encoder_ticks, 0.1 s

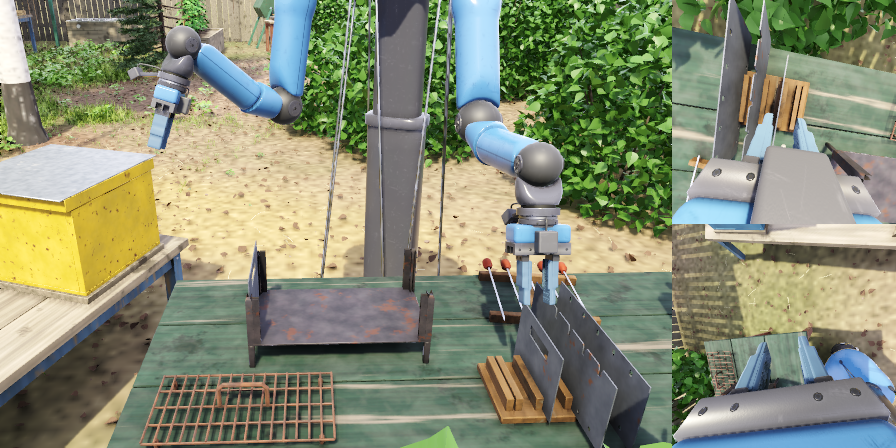R joints 25 2 127 0 -106 -140, 449 -387 341, 35 -16 -92, -86 -45 -25, 40. L joints 27 14 84 1 -78 -2, 543 449 188, 31 14 -94, 42 -91 0, 32. Torso joints 832. Base. Camera 1462 450 687, -85 -34 -40, -38 93 1
2332,2072,3494,2048,840,453,40,2356,2204,3003,2060,1165,2020,32,832,0,0,2048

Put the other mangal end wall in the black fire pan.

2334,2072,3493,2049,840,453,40,2367,2213,2978,2060,1183,2010,32,832,0,0,2048
